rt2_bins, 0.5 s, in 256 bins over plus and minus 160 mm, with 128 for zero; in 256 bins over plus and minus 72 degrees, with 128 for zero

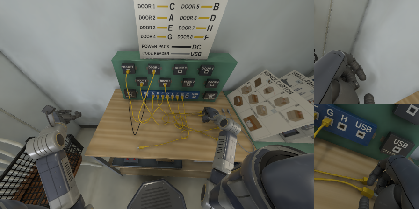R 480 -395 50, 33 13 -93, 89 -38 26, 11, tips 18 28 106, 17 65 108, 6 43 74, -10 40 66, -22 39 60. L 510 350 221, 79 -31 -52, -38 -93 -3, 15, tips 17 -26 107, 17 -68 108, 7 -44 74, -10 -40 66, -21 -39 59. Base. Head -9 48. Camera 110 -13 648, 66 -11 -74, -16 -99 0

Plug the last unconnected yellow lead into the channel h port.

0 132 125 123 128 128 129 226 128 128 128 128 127 127 128 128 128 128 128 128 128 128 128 128 128 128 128 128 128 215 128 128 128 128 128 128 128 128 128 128 128 128 128 128 128 128 128 128 128 128
